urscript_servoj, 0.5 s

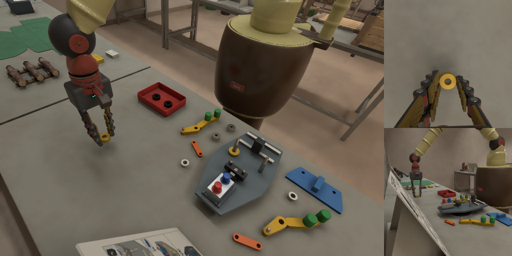R joints 15 45 29 66 1 39 80, 699 -178 54, 1 0 -100, -100 10 -1, 31. Torso joints 273. Base. Camera 888 254 504, -60 -39 -70, -61 79 8
servoj([0.2629, 0.7802, 0.5124, 1.1450, 0.0089, 0.6880, 1.3966])
rq_move(195)
set_torso([0.273])
set_base([0.000, 0.000, 0.0000])

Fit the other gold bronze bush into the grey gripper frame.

servoj([0.1105, 0.5625, 0.5971, 1.3670, 0.0130, 0.6071, 1.5480])
rq_move(216)
set_base([0.000, 0.000, -0.0002])
